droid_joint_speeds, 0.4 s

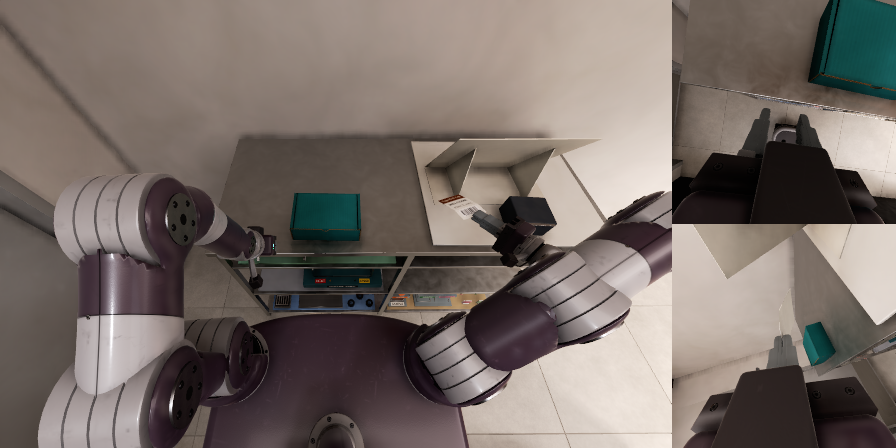R joints 61 48 18 100 -99 -83 108, 421 -392 195, 80 58 -16, -17 -5 -98, 0. L joints 3 -19 68 114 -9 -10 5, 365 200 126, 45 0 -89, 0 -100 0, 39. Torso joints 824. Base. Head 0 57. Camera 11 -2 787, 54 0 -84, 0 -100 0

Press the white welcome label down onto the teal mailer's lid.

[-0.26, -0.20, 0.25, 0.41, -0.02, 0.00, -0.49, 1.00, 0.00, 0.00, 0.00, 0.00, 0.00, 0.00, 0.00, 0.58, 0.000, 0.000, 0.000, 0.000, 0.00, 0.00]
